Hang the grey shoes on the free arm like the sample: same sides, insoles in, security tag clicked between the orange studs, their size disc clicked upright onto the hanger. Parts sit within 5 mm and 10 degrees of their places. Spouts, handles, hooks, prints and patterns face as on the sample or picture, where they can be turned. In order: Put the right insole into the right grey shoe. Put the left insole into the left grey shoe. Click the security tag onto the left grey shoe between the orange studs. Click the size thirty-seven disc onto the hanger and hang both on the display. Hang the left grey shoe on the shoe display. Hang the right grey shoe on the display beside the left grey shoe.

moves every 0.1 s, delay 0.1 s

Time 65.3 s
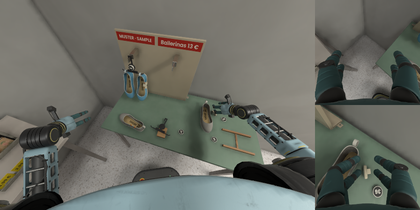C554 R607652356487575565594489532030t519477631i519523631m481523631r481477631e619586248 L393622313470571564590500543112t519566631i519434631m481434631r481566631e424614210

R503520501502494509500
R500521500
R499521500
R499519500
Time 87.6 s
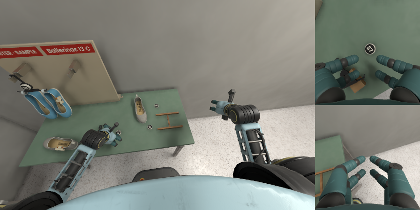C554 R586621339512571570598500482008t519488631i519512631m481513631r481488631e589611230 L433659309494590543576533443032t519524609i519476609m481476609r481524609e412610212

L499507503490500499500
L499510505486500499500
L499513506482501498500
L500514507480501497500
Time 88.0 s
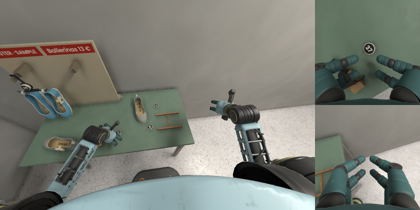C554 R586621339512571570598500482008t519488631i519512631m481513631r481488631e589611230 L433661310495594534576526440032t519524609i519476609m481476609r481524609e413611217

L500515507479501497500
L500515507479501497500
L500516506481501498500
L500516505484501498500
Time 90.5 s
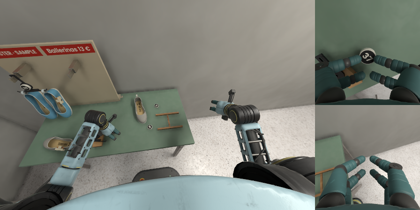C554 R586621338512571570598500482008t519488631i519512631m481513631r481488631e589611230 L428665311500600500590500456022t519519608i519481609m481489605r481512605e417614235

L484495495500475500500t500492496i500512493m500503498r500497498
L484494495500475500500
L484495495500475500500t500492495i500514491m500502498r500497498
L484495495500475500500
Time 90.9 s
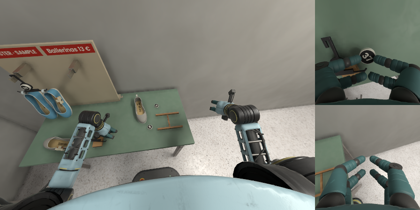C554 R586622338512571570598500482008t519488631i519512631m481513631r481488631e589611230 L423663309500600500598500481021t519518609i519481609m481492604r481509604e418614233

L484495496500475500500t500491494i500515490m500502499
L484495496500475500500
L485496496500476500500
L485497496500476500500
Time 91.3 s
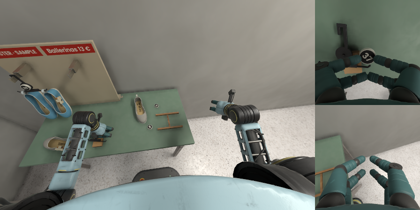C554 R586622338512571570598500482008t519488631i519512631m481513631r481488631e589611230 L418662308501600500600499508021t519518609i519481609m481493603r481507603e420615232

L485497497500476501500t500491495i500514491m500500501
L485498497500475501500r500500501
L485498497500475500500t500492495
L485499497500475500500
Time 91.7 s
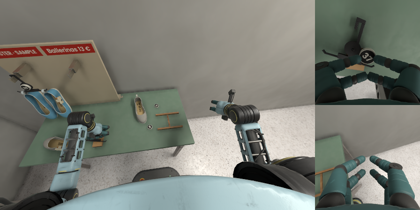C554 R586622338512571570598500482008t519488631i519512631m481513631r481488631e589611230 L413661307500600500594499534021t519518609i519481609m481493604r481508603e423616232

L485500497500476500500
L486501497499478500500e503501502
L488501497499480500500
L491501498500485500500t500492496i500513492m500499500
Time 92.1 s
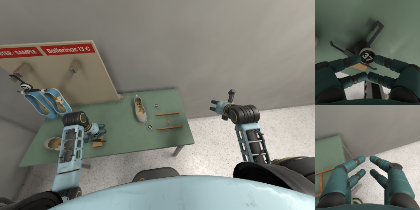C554 R586622338512571570598500482008t519488631i519512631m481513631r481488631e589611230 L409661306501600500582499557021t519518609i519481609m481493604r481508604e425617232

L493500498500489501500
hold
Lr500501500
hold
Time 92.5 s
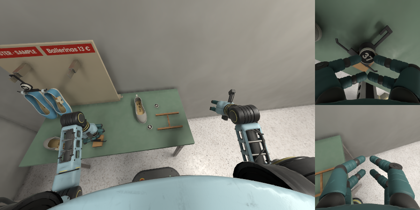C554 R586621338512571570598500482008t519488631i519512631m481513631r481488631e589611230 L406661306500600500575500566021t519518609i519481609m481492604r481508604e425617233

hold
L500505500500497500500
L500511500500495500500
L500514501
L500513500
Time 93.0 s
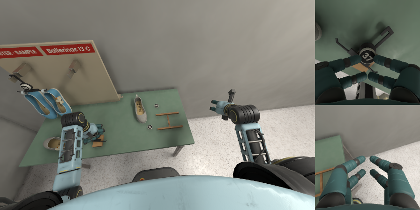C554 R586621338512571570598500482008t519488631i519512631m481513631r481488631e589611230 L406662306500600500573500568021t519518609i519481609m481492604r481509604e426617233

L500511500
L500511499
L500511500
L500511499
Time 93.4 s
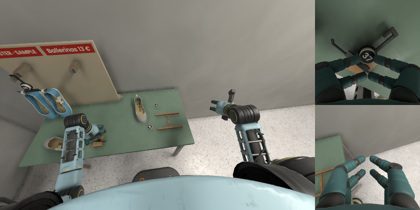C554 R586621338512571570598500482008t519488631i519512631m481513631r481488631e589611230 L406666306500600500572500570021t519518609i519481609m481492604r481509604e427617233

L500513499
L500515499
L500514499t500492495m500501499r500499499
Lt500491495i500515492m500502498r500498498
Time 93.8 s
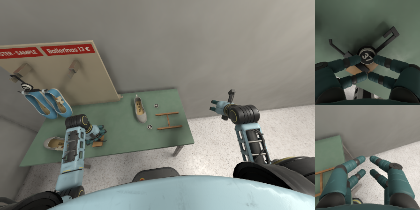C554 R586622339512570570598500482008t519488631i519512631m481513631r481488631e588611230 L406668307499600501572500570022t519518608i519480608m481492604r481509604e426617234

L500507499t500490495i500516492m500503498r500497498
L500500499i500517491m500504497r500496497
L500492499t500489495m500503498
L499484499r500497499
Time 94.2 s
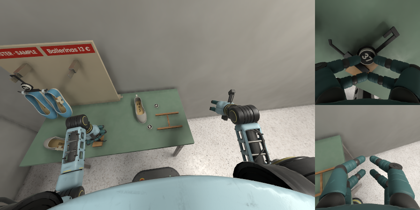C554 R586622339512570570598500482008t519488631i519512631m481513631r481488631e588611230 L406668307499600501572500570022t519518607i519480607m481494603r481507603e427618233

L499479499m500502499r500498499
L500478499t500490494m500501500r500499500
L500485498500499500500t500491494i500516490m500500501r500500501
L500491499t500492495i500515490m500499500r500501500
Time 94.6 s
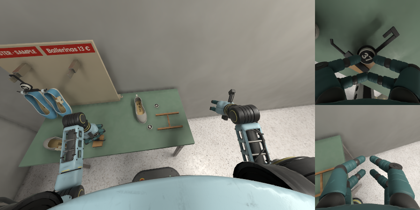C554 R586621338512571570598500482008t519488631i519512631m481513631r481488631e589611230 L406663306500600500572500570021t519518608i519480609m481494603r481506603e427617233

Li500514491m500499501r500501501
Lt500493496r500501500
Lm500499500
Lm500499500r500501500
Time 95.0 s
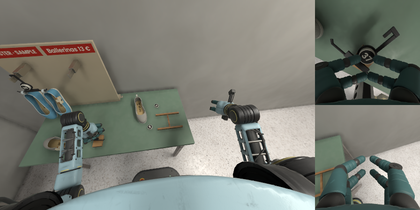C554 R586621338512571570598500482008t519488631i519512631m481513631r481488631e589611230 L406661306500600500571500570021t519518608i519480610m481492604r481508604e427617234

L500499500i500513492
L500495502503500500500
L500490504507499501500
L500482508512499502500
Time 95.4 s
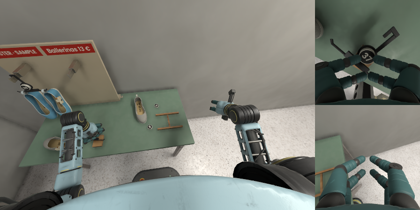C554 R586621338512571570598500482008t519488631i519512631m481513631r481488631e589611230 L406660306500600500571500570021t519518609i519480610m481492604r481508604e427617234

L500475511516498502500e503501487
L500469514520497503500i500514491m500501500
L500465516523497503500
L500463518525497503500
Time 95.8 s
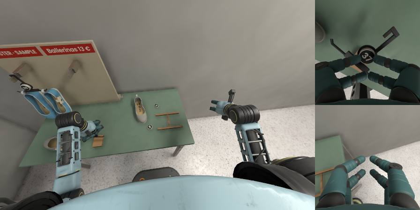C554 R586621338512571570598500482008t519488631i519512631m481513631r481488631e589611230 L406654310497599515570491571021t519518609i519480610m481492604r481509604e428618230

L500462519525497503500
L499461518525497503500
L499461518526497503500
L499462518526497503500
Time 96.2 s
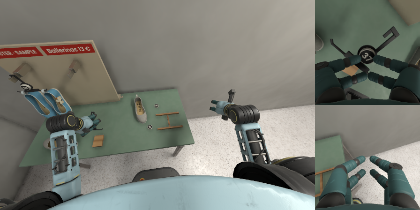C554 R586622338512571570598500482008t519488631i519512631m481513631r481488631e589611230 L406642317493591540568475569021t519518609i519480609m481492604r481509604e432618226

L500462518526497502500e512501488
L500462519526497502500e512501489
L500462519526497502500e512501490
L499463519526497502500
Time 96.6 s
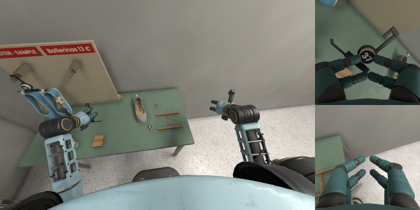C554 R586621338512571570598500482008t519488631i519512631m481513631r481488631e589611230 L406630323489577563567459561021t519518609i519480609m481493604r481509604e435619223

L499463518526498502500
L500462519526498501500
L500462519526498501500
L500463519526498501500
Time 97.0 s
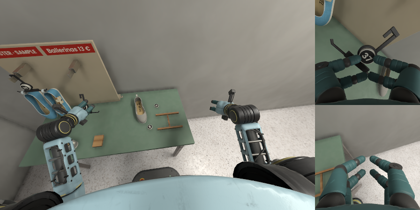C554 R586621338512571570598500482008t519488631i519512631m481513631r481488631e589611230 L405618330486556581567445550021t519518609i519480609m481493604r481509604e439619221

L499463519527498501500
L499463519527499501500
L499464519526499501500
L499466517524499501500e498500503
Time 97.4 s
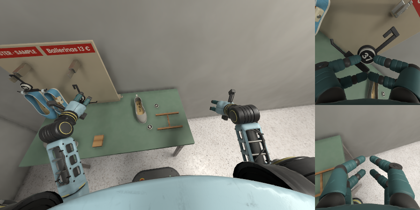C554 R586621338512571570598500482008t519488631i519512631m481513631r481488631e589611230 L405606337484532593567434534021t519518609i519480609m481493604r481509604e443619221

L499470515521499501500t500494497m500499500
L500476512517499501500
L499482508513499501500
L500489504
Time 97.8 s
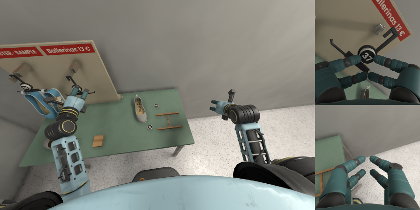C554 R586621338512571570598500482008t519488631i519512631m481513631r481488631e589611230 L405596342483509598567428518021t519518609i519481609m481492604r481509604e442619223

hold
hold
hold
hold
